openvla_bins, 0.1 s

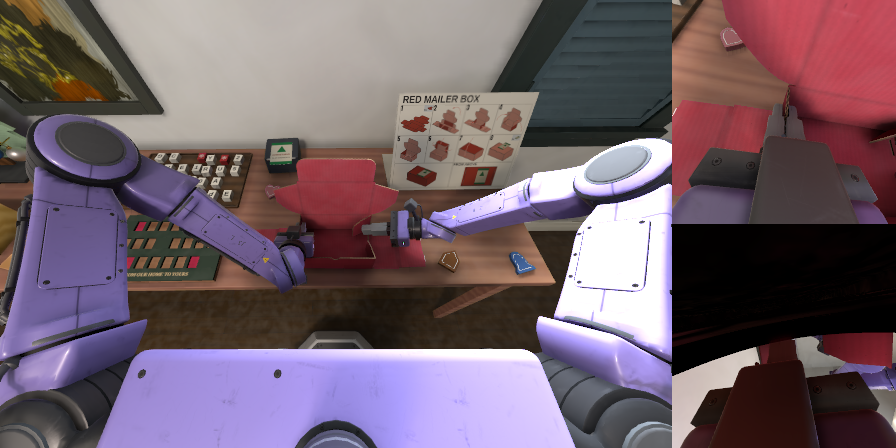R 92 17 676, -94 4 34, -15 84 -52, 0. L -105 13 665, 1 -42 91, 100 0 -1, 6. Base. Head 0 58. Camera 1363, 0 -53 -85

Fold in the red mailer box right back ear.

141 129 124 141 125 116 0 128 128 128 128 128 128 1 128 128 128 128 128
